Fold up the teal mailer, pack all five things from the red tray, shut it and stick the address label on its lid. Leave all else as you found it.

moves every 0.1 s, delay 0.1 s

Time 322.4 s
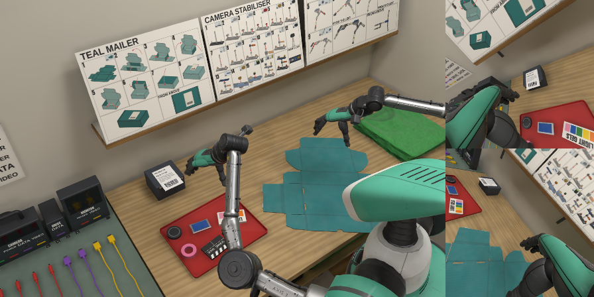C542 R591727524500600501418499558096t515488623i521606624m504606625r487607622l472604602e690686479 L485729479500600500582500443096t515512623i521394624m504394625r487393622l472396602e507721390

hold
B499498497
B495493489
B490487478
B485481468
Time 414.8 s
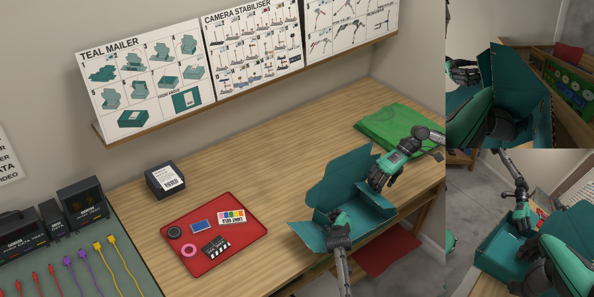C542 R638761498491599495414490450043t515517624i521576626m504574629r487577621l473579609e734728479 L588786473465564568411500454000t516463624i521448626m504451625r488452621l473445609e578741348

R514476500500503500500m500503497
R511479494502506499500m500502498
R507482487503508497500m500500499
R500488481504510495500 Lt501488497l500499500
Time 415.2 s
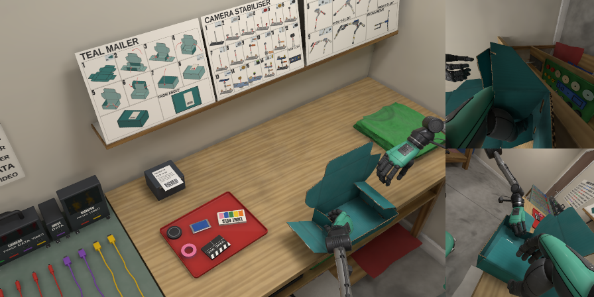C542 R643751497492600498411491455045t515517624i521577626m504577626r487577621l473579609e740724479 L588786473465564568411500454000t516463624i521448626m504451625r488452621l473445609e578741348

R495495479505511494500
R495499486504508496500
hold
hold
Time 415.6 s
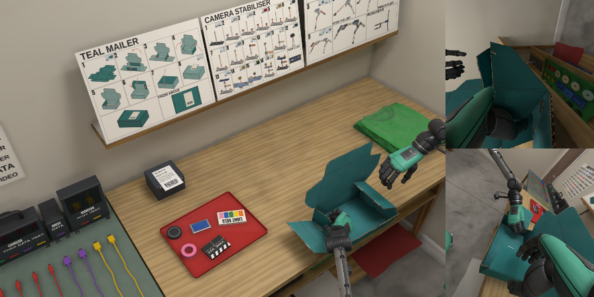C542 R642749490498600505406500467045t515517624i521577626m504577625r487577621l473579609e742723480 L588786472465564568411500454000t516463625i521448626m504451625r488452621l472444609e578741348

R500501501
hold
hold
hold
Re503493503
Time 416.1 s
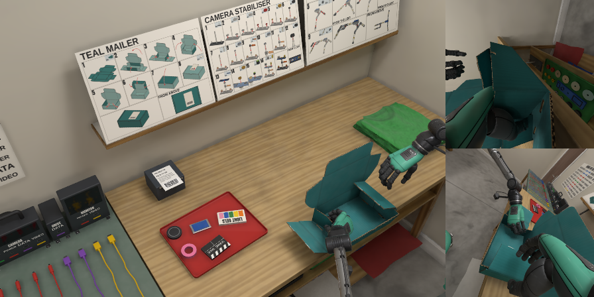C542 R642749490498600504406500467045t515517624i521577626m504577625r487577621l473579609e742723480 L588786473465564568411500454000t516463625i521448626m504451625r488452621l472444609e578741348

Re505487505
R500501499500501501500e506488503
R498506489500507506500e515500495
R496512478500512511500
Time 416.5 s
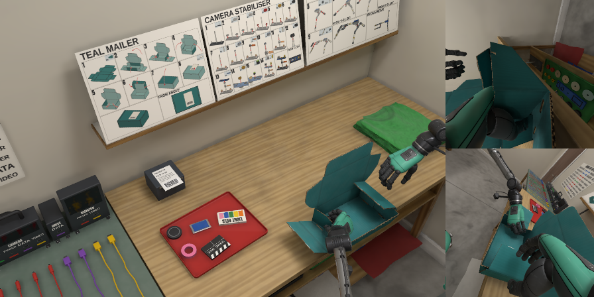C542 R641749489497600505405498468045t515517624i521577626m504577625r487577621l473579609e744719481 L588786473465564568411500454000t516463625i521448626m504451625r488452621l472444609e578741348

R496515472500515514500
R495514471501516515500
R494515471501515515500 Lt502488496i499506497l500499500
R494515471500515515500
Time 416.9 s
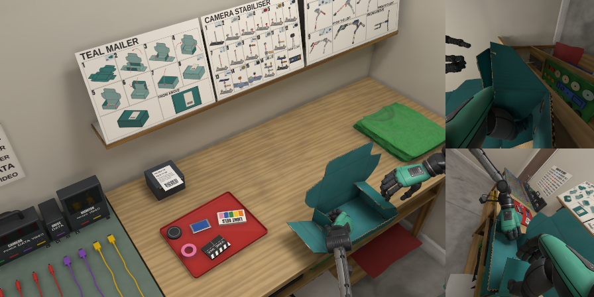C542 R639756478478597509403479490045t515517624i521577626m504577625r487577621l473579609e755722475 L588786473465564568411500454000t516463625i521448626m504451625r488452621l472444609e578741348

R494515471500515515500
R494514471501515515500 Li500505498m500501500
R493514472501515515500
R493515472501516514500
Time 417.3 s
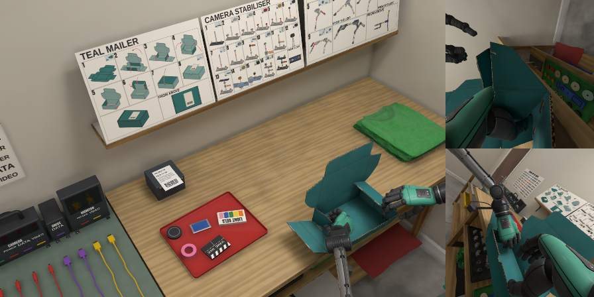C542 R635762465460590516410458510045t515517624i521577626m504577625r487577621l473579609e761732465 L588786473465565568411500454000t515464625i520448626m504451625r488452621l472443609e578741348

R493515473501516514500
R493515473501516515500
R490519473501517514500
R486523473501516513500
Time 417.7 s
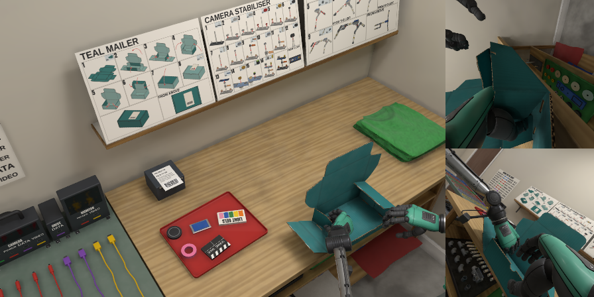C542 R632768453446580527426440529045t515517624i521577626m504577625r487577621l473579609e761751439 L588786473465565568411500454000t515464625i521448626m504451625r488452621l472443609e578741348

R480528479502512509500
R473532484502507505500e466509437 Li500502499m501502499l500499500
R468534490e465509472
R469531494500501501500e470510502
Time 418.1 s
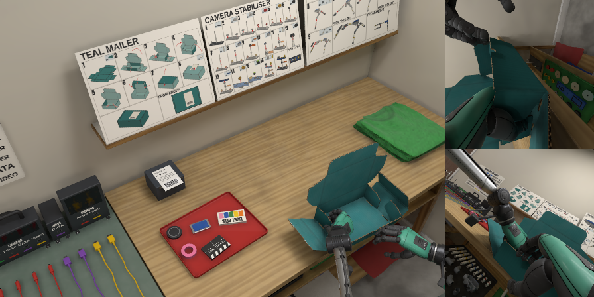C542 R622780444441572537439431538045t515517624i521577626m504577625r487577621l473579609e751760403 L588786473465565568411500454000t515463625i521449626m504450625r488452621l472443609e578741348

R480518501e482508516
R491505506e493505517
R496499508
R496498508
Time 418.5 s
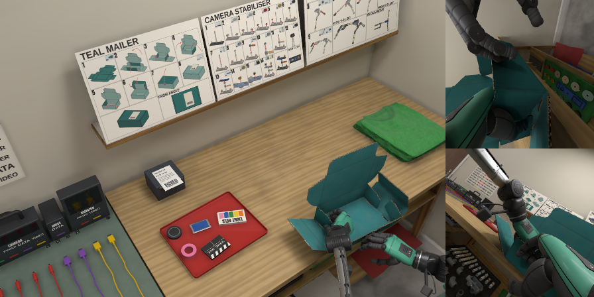C542 R615786445441572537439430539045t515517624i521577626m504577625r487577621l473579609e742763406 L588786473465565568411500454000t515463625i521449626m504450625r488452621l472442609e578741348

R495497508
R495497509
R495498509
R496498508r500502500
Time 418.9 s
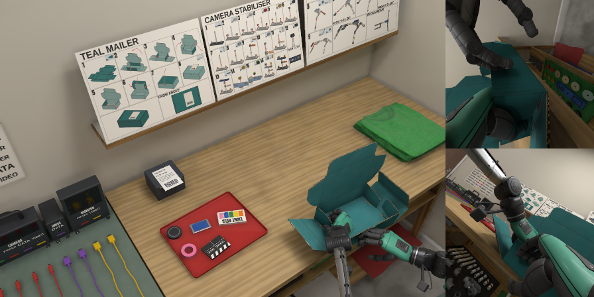C542 R613785448441572537439430538045t515517624i521577626m504577625r487576621l473579609e740764409 L588786473465564568411500454000t515463625i521449626m504450625r488452621l472442609e578741348

R497499505
hold
Rr500502501l499502499
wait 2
Rl499502500 L498502500500501500500t503488497i500501500l500499500
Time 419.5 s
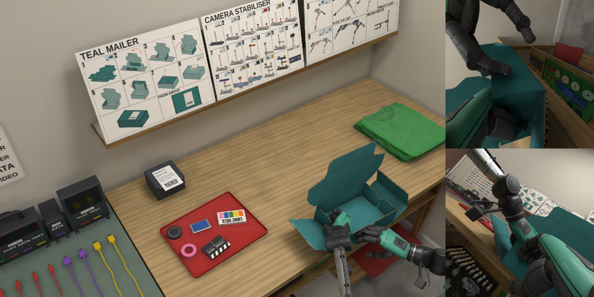C542 R612785450441572537439430538045t515517624i521577626m504577625r488577622l473579609e739764411 L588786473465564568411500454000t515463625i521449626m504450625r488452621l472442609e578741348

Rr500503500 L495502500500502500500t503489497
L493502501501502500500i500501499
Rr500501500 L493502501501502501500t502491497m500503498
Rr500499500l500499500 L496504500501502501500l500499500
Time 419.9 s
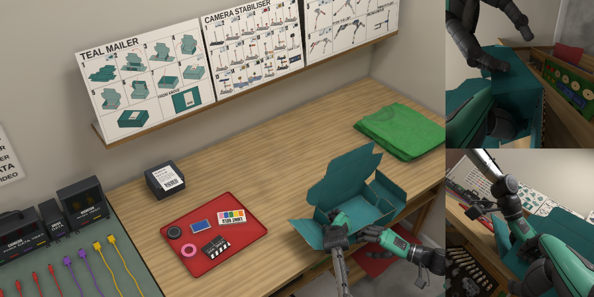C542 R612785450441572537439430539045t515517624i521577626m504577625r488579622l472581609e739764411 L587786473466564569410500456000t515462625i521448626m504450626r488451621l472441609e577741349

L499505500501501500500
L499507499501500500500
Rr500499500 L500508499502500501500m500502499
hold
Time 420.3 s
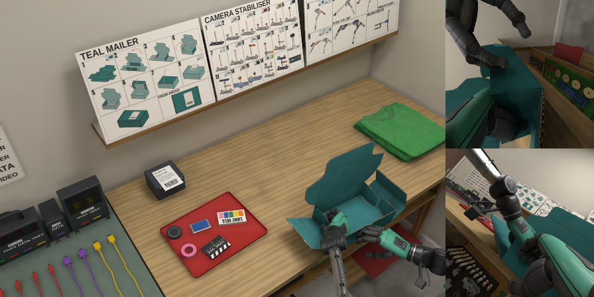C542 R612785450441572537439430538045t515517624i521577626m504577625r488578622l472580609e739764411 L586786473466563570410500457000t515463625i521449626m504450625r488451621l472440609e577740349

hold
L500506500
L500504500
R499500501 L500503500
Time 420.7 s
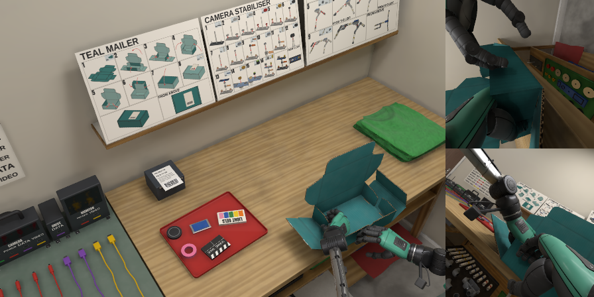C542 R612785450441572537439430538045t515517624i521577626m504577625r488578622l472580609e739764411 L586786473466563570410500457000t515463625i521449626m504450625r488451621l472440609e577740349

R498500502
R498500503
hold
R499500502 L500505499
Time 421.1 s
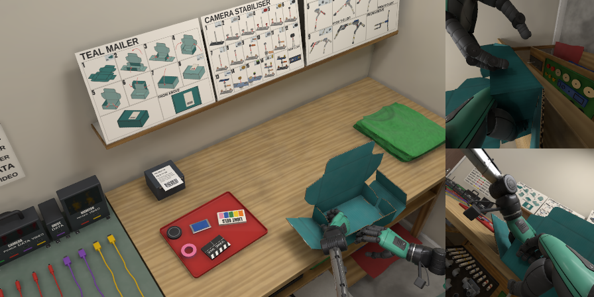C542 R611785450441572537439430538045t515517624i521577626m504577625r488577622l472579609e739764411 L586786473466562571410500457000t515463625i521449626m504450625r488451621l472440609e577740348

Rl500501501 L500507499
L500508499
L500509499
hold
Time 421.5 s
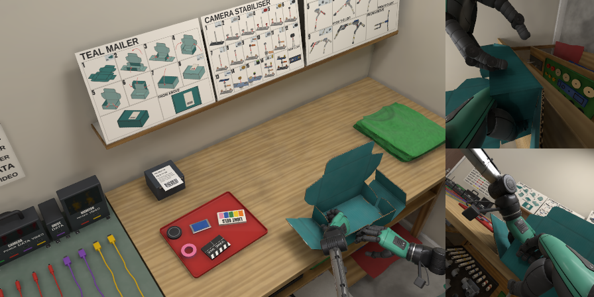C542 R612785451441572537439430538045t515517624i521577626m504577625r488577622l473579610e739764411 L586786473466562570410500456000t515463625i521449626m504450625r488451621l472440609e577740349

hold
R518493497500498500500
R538485495500496500500l499502499
R548484503500493500500l499500499
R548486515500491501500e555474532
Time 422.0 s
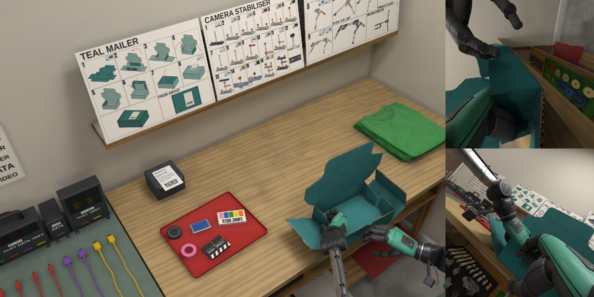C542 R619782449440572536438430537045t515517624i521577626m504577625r488577622l473580610e748762413 L586786473466563570410500456000t515463625i521449626m504450625r488451621l472440609e577740349

R547486522500491501500l500499500
R547486524500491501500
R547487523500490501500
R546487523500490501500
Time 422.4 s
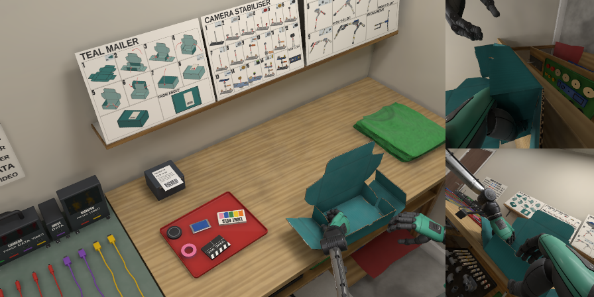C542 R640775457435571528435429528045t515517624i521577626m504577625r488577622l472579609e770749424 L586786473466563570410500456000t515463625i521449626m504450625r488451621l472440609e577740349

R545487526500489500500
R544489530500489500500
R538492537500487501500
R532495544500485502500e501496514
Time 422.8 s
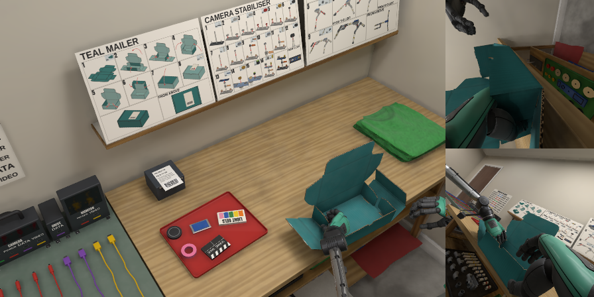C542 R660769467431570517432428517045t515517624i521577626m504577625r488577622l472579609e784735423 L586786473466562570410500456000t515463625i521449626m504450625r488451621l472440609e577740349

R524497551500483502500e492503530
R517499554500482502500
R504500552500483501500
R492501549500485500500e466512551
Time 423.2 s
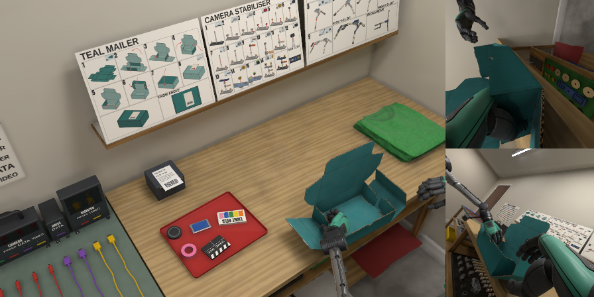C542 R671767487426567500433426500045t515517624i521577626m504577625r488577622l472579609e781735434 L586786473466562570410500456000t515463625i521449626m504450625r488451621l472440609e577740349

R479501547500486500500e452520546
R468502543500486500500e441519545
R472501530501490499500
R487499513501496499500
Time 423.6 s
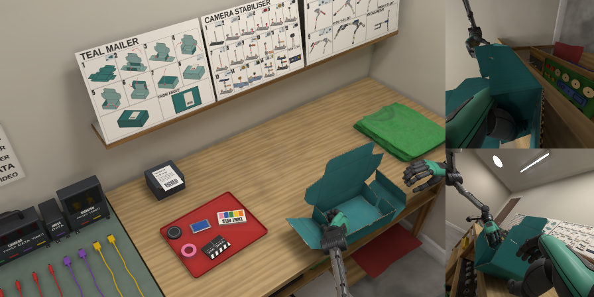C542 R664768506427566483435425486045t515517624i521577626m504577625r488577622l472579609e761742455 L586786473466562570410500456000t515463625i521449626m504450625r488451621l472440609e577740349

R498499503 Lt500492498i500503499r500501500l500499500
hold
hold
hold
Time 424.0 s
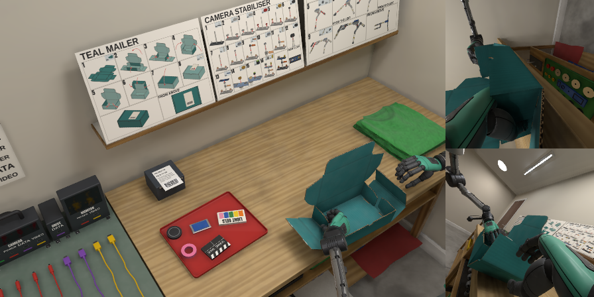C542 R661768509428567480435426482045t515517624i521577626m504577625r488577622l472579609e756742459 L586786473466563570410500456000t515464625i521450626m504450625r487451622l472440609e577740349

hold
R498500501
hold
R498500501
hold
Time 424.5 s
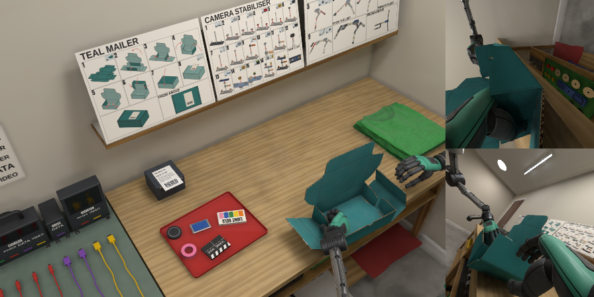C542 R660768509428567481435426483045t515517624i521577626m504577625r488577622l472579609e756742459 L586786473466563570410500456000t515464625i521450626m504450625r487451622l472440609e577740349

hold
R488502497500499500500 Lt502491498i500502499m500501500
R477503494500497501500
R472502492499496501500
R472500491499494501500
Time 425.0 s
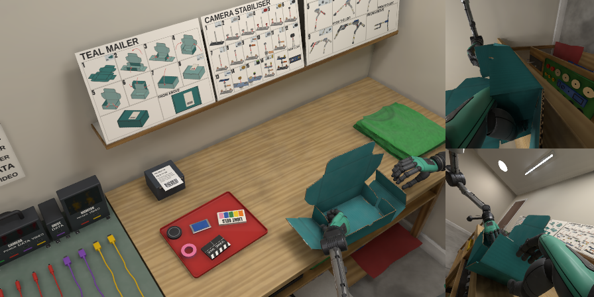C542 R656769507428566479436425481045t515517624i521577626m504577625r488577622l472579609e753743460 L586786473466563570410500456000t515464625i521450625m504450626r487451622l472440609e577740349

R473500490499493502500
R473501490499493502500
R475502490499494503500
R477504491499494503500
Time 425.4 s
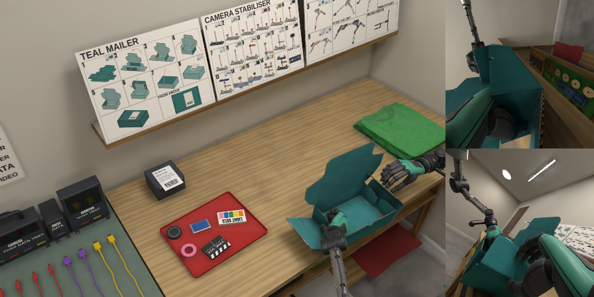C542 R645769503429564471440423477045t515517624i521577626m504577625r488577622l472579609e744745463 L586786473466563570410500456000t515464625i521450625m504450626r487451622l472440609e577740349

R479506492500494500500i500500499
R480507493502494497500
R484507494505496491500
R488506495507498486500
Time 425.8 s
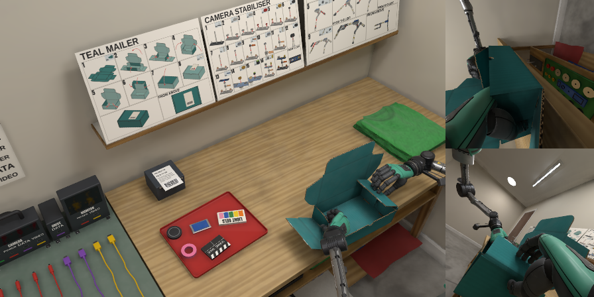C542 R636771499431564465443423471045t515516624i521577625m504577625r488577622l472579609e735745465 L586786473466563570410500456000t515464625i521450625m504450626r487451622l472440609e577740349

R491507496509499483500i500500501
R493510497509499483500
R493513497509500483500t501502500
R494513498508500484500
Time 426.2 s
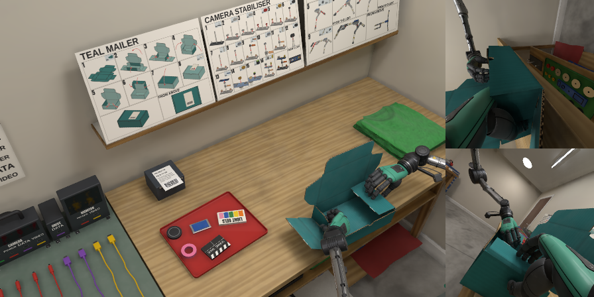C542 R633774497449581472428442461047t515515624i521577626m504577625r488577622l472579609e735741469 L586786473466562570410500456000t515464625i521450625m504450626r487451622l472440609e577740349

R495508499505500490500
R497504500t501503500
hold
Rt500504500
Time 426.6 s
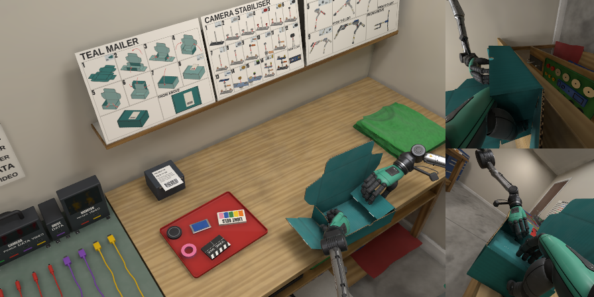C542 R632778497462590479420457457047t515515624i521577626m504577625r488577622l472579609e734738472 L586786473466562570410500456000t515464625i521450625m504450626r487451622l472440609e577740349

Ri500499499
R498502500501500499500t500504500
R497505499503500494500
R496509499506500489500t500504500
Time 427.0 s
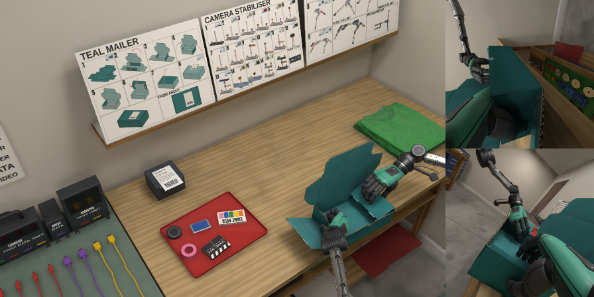C542 R632778497464591481420459457046t515516624i521577625m504577625r488577622l472579609e734738472 L586786473466562570410500456000t515464625i521450625m504450626r487451622l472440609e577740349

R496509499507500486500t500504500 Lt503490497i500501499m500501499
R497508500508500485500e492493507
R499506500508500485500
R500504501508500486500i501500501
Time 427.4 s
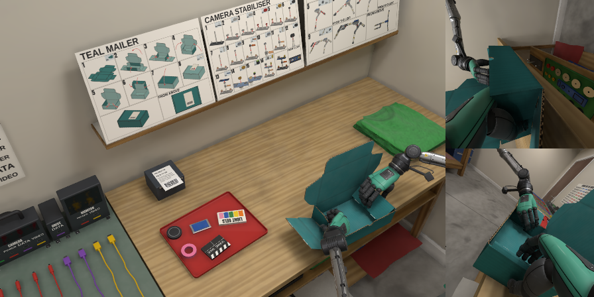C542 R632782497484598491414481453044t515518625i521577625m504577625r488577622l472579609e732735475 L586786473466562570410500456000t515464625i521450625m504450625r487451622l472440609e577740349

R500502502505500491500
Rt500499500
Rt500498500m500500499
Rt500497500
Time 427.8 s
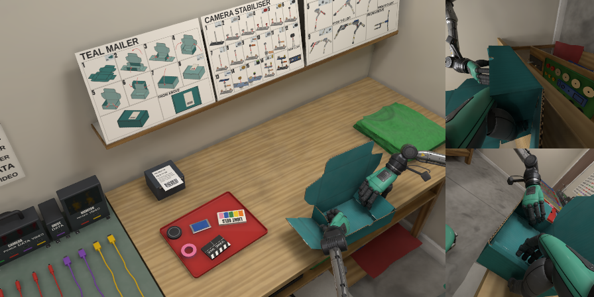C542 R633782497494600497412493453044t515519625i522577626m504577625r488577622l472579609e729732477 L586786473465562570410500456000t515464625i521450625m504450625r487451622l472440609e577740349

Rt500503500i499499500r500497500l500497500
R499499502502500497500t500505500m500501501r500495500l500494500
R499498504503500494500m500501501r500495500
R499499504502500495500t500505500r500498500l500495500
R501503503501500498500t500504500r500500499l500495500
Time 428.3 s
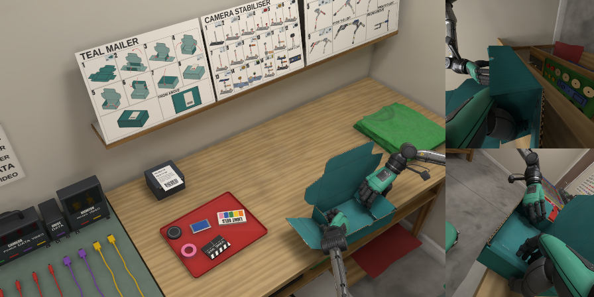C542 R633782498498600499412498453041t515522625i521578626m504578625r488574622l472574609e728731478 L586786473466562570410500456000t515464625i521450625m504450625r487451622l472440609e577740349

R502505503t500500499i500498500m500499500r500499499l500501500
R503506503t500506498i500494499m500497499l500502500
R502505503r500499500
R502504503l500500501
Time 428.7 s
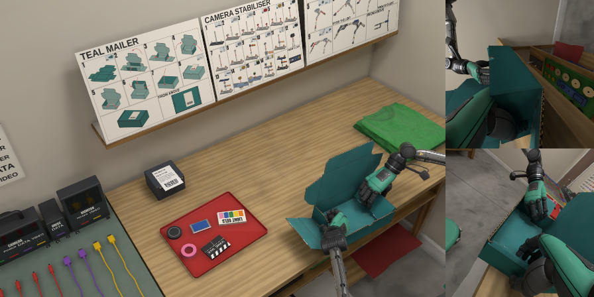C542 R634783498500600500412500452038t515525624i521577626m504578625r488574621l473573609e728731478 L586786473466562570410500456000t515464625i521450625m504450625r487451622l472440609e577740349

R502503502l500499500
R502503502t500501500m500499500
R502503502t500501500
R502503502m500499500
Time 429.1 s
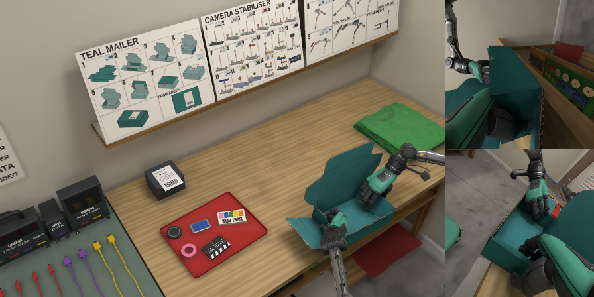C542 R635784499500600500412500453031t515529623i521575625m504576625r488574621l473572609e729731478 L586786473466562570410500456000t515464625i521450625m504450625r487451622l472440609e577741349

R501503502t500502500i500496499m500499500
R500503502t500503500i500495500m500498500
Rt500504499i500495499r500499500l500499500 Lt502490497r500502499
Rt500505499i500494499m500498500
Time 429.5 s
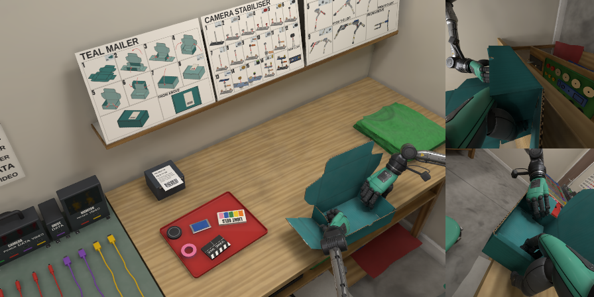C542 R635785500500600500412500453028t516531623i521573625m504575625r488574621l473572609e729731477 L586786473466562570410500456000t515464625i521450625m504450625r487451622l472440609e577740349

Rt500506499i499494499m500497500r500499500l500498500
R500501501t500505499i499494499r500499500
Rt500505499i499493499m500497500r500499500l500498500
Rt501506499i500492499m500497500r500498500l500498500
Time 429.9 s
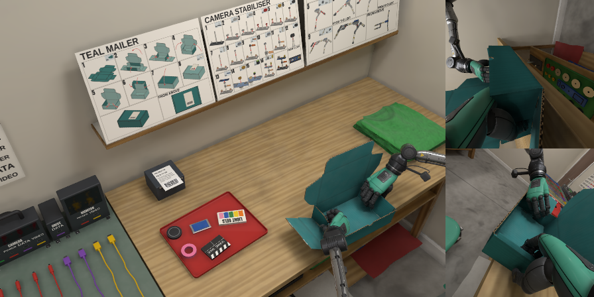C542 R635785499500600500412500453019t516537622i521571625m504572625r488573621l473571609e729731477 L586786473466562570410500456000t515464625i521450625m504450625r487452621l472440609e577740349

Rt501506498i500491499m500496499
R501501502t501508497i500490498m500496499r500498500l500498500
R502502502t501509497i500489498m500495499r500498500l500498500
R503502503t501509497l500498500
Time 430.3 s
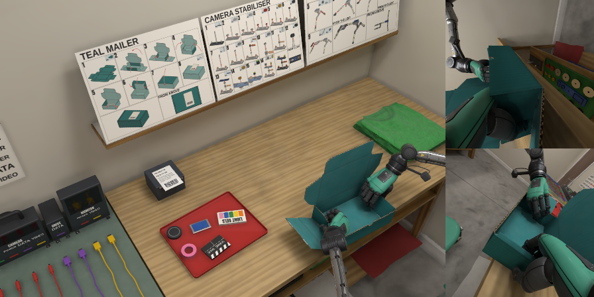C542 R636785500500600500412500453015t516539621i521569625m504570625r488571621l473569609e730731477 L586786473466562570410500456000t515464625i521450625m504450625r487452621l472440609e577740349

R503502503t501509497i499488497m500495499r500498500
R504503503t501510496i499487496m500494498r500498500l500498500
R504503503t501510496i499485496m500493498r500497499
Rt501510496r500497499
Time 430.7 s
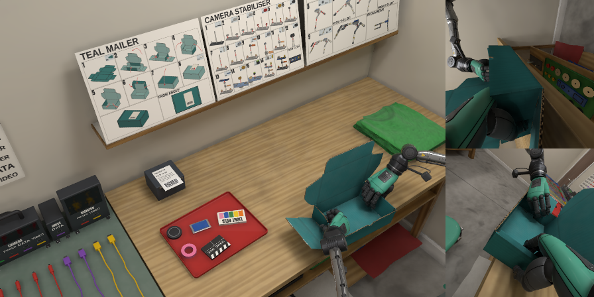C542 R637786500499600500412499452011t516543621i521568625m504569625r488569621l473567609e730732477 L585786473466562570410500456000t515464625i521450625m504450625r487452621l472440609e577741349

Rt501511496i499484496r500497499
Rt501512495m501493498l500498500
Rt501513495i499483495m501492498
Rt502514494i500482494
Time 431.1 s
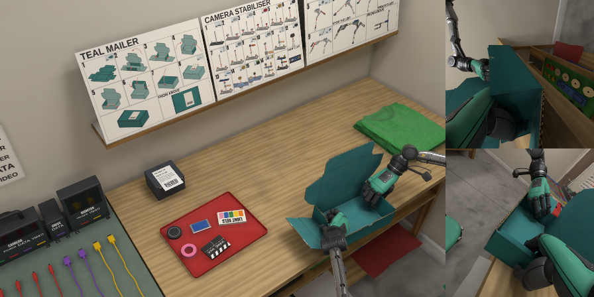C542 R637786500499600500412499452009t516544620i521567625m504568625r488568621l473566609e730732477 L585786473465562570410500456000t515464625i521450625m504450625r487452622l472440609e577741349

Rt502515493i500482494m500492497r500497500l500498500
Rt502516493i500481494m500491497
R502502504l500497500
Ri499481494r500496499
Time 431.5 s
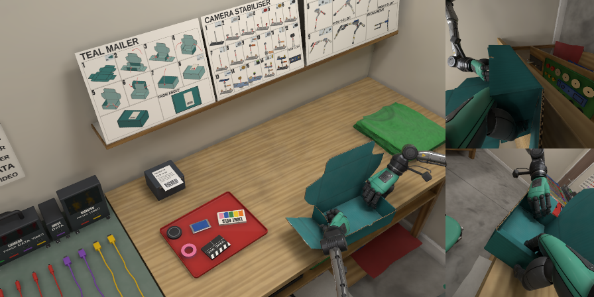C542 R637786500499600500412499452007t516545620i521567625m504567625r488567621l472566609e730732477 L586786473466562570410500456000t515464625i521450625m504450625r487452622l472440609e577741349

Rl501497499
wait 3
R502503504t501512495i499484495m500493498l500499500 Lt501493498i499500500
R502505504t500506497i499488496m500495498r500498500 Lt500498500i500501500m500501500r500501500
R502507503t499501500i499490497m500497499 Lt500501500i500499500m500499500r500499500l500499500
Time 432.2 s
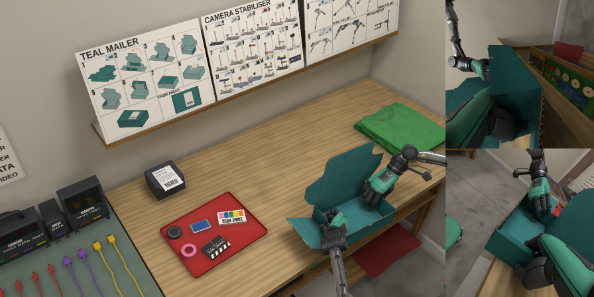C542 R637786500499600500412499452006t516545620i521566625m504566625r487566621l473565609e730732477 L586786473466562570410500456000t515464625i521450625m504450625r487452622l472440609e577741349

R502508503t499498501i499492498r500499500 Lt500501500i500498501m500498500r500498500l500498500
R502509504t499497501i500493498m500498499 L501507500t501501500m500497500r500497500l500497500
R503509504t500497501i500494499m500499500 L501503500t501501499i500496501m500497500r500497500l500497500
Rt500497501i500495499 L501484500t501505499i500491501m500492500r500493500l500494500
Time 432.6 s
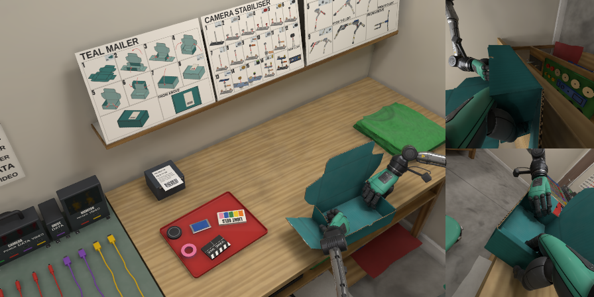C542 R637787500499600500412499452009t515542622i521565625m504566624r487566621l473565609e730732477 L585787473466563570410500456003t514467625i521450625m504448625r487450622l472438609e577741349

R503504503t500499500i500496499m500500501 L502462500503501500500t500510499i500488500m500489500r500485500l500489500
Ri500499500 L508449501502498497500t500514499i500479499m500487499r500481500l500487501
L515453502500493493500t500515500i500478498m500486500r500480500l500485501
L526469503499487487500t500509500m500486500l502490500
